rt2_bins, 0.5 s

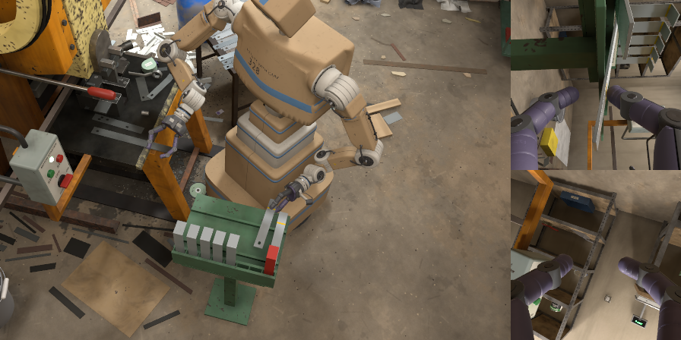R 532 -117 106, 90 13 -42, -28 90 -33, 42, tips 0 -30 146, 0 29 146. L 341 309 -9, 100 -1 -1, 1 0 100, 25, tips 0 18 144, 0 -24 147. Base. Camera 1111 885 1655, -42 -37 -83, -71 70 5

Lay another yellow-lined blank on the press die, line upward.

0 128 128 128 128 128 128 169 128 128 128 128 128 128 127 128 129 128 127 126 192 128 135 130 128 128 128 128 128 128
